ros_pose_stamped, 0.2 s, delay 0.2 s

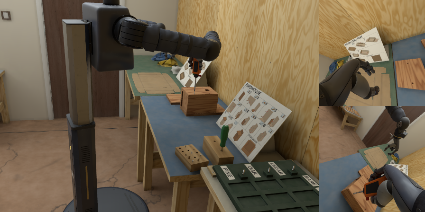R 565 62 313, 8 3 -100, -12 99 2, 32, tips -6 19 121, 22 62 123, 6 70 124, -11 77 122, -28 68 109. L 598 433 288, -6 0 -100, -96 -27 6, 40, tips 15 -19 124, 24 -74 125, 7 -75 126, -10 -40 66, -22 -39 59. Base. Camera -340 -1243 723, 43 81 -39, 89 -44 6
right_pose: {position: {x: 0.5655, y: 0.0618, z: 0.3126}, orientation: {x: -0.060, y: 0.997, z: 0.014, w: 0.040}}
right_gripper: {position: 0.0323}
right_thumb: {thumb_x: -0.0060, thumb_y: 0.0189, thumb_z: 0.1210}
right_index: {index_x: 0.0218, index_y: 0.0620, index_z: 0.1229}
right_middle: {middle_x: 0.0064, middle_y: 0.0704, middle_z: 0.1238}
right_ring: {ring_x: -0.0114, ring_y: 0.0774, ring_z: 0.1223}
right_little: {little_x: -0.0281, little_y: 0.0681, little_z: 0.1091}
left_pose: {position: {x: 0.5984, y: 0.4332, z: 0.2876}, orientation: {x: 0.798, y: -0.602, z: -0.023, w: 0.019}}
left_gripper: {position: 0.0397}
left_thumb: {thumb_x: 0.0151, thumb_y: -0.0195, thumb_z: 0.1245}
left_index: {index_x: 0.0237, index_y: -0.0737, index_z: 0.1252}
left_middle: {middle_x: 0.0066, middle_y: -0.0746, middle_z: 0.1256}
left_ring: {ring_x: -0.0098, ring_y: -0.0405, ring_z: 0.0661}
left_little: {little_x: -0.0216, little_y: -0.0393, little_z: 0.0593}
base: {forward: 0.0000, left: 0.0000, turn_left: 0.000}

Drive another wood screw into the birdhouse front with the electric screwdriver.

right_pose: {position: {x: 0.5666, y: 0.0599, z: 0.2938}, orientation: {x: -0.059, y: 0.998, z: 0.010, w: 0.031}}
right_gripper: {position: 0.0189}
right_thumb: {thumb_x: 0.0170, thumb_y: 0.0579, thumb_z: 0.1100}
right_index: {index_x: 0.0208, index_y: 0.0510, index_z: 0.1199}
right_middle: {middle_x: 0.0044, middle_y: 0.0614, middle_z: 0.1218}
right_ring: {ring_x: -0.0124, ring_y: 0.0714, ring_z: 0.1203}
right_little: {little_x: -0.0280, little_y: 0.0680, little_z: 0.1091}
left_pose: {position: {x: 0.6011, y: 0.4335, z: 0.2860}, orientation: {x: 0.798, y: -0.602, z: -0.024, w: 0.020}}
left_thumb: {thumb_x: 0.0151, thumb_y: -0.0190, thumb_z: 0.1244}
left_index: {index_x: 0.0237, index_y: -0.0739, index_z: 0.1252}
left_middle: {middle_x: 0.0065, middle_y: -0.0747, middle_z: 0.1256}
left_ring: {ring_x: -0.0098, ring_y: -0.0405, ring_z: 0.0663}
left_little: {little_x: -0.0216, little_y: -0.0394, little_z: 0.0590}
base: {forward: -0.0001, left: 0.0000, turn_left: 0.000}
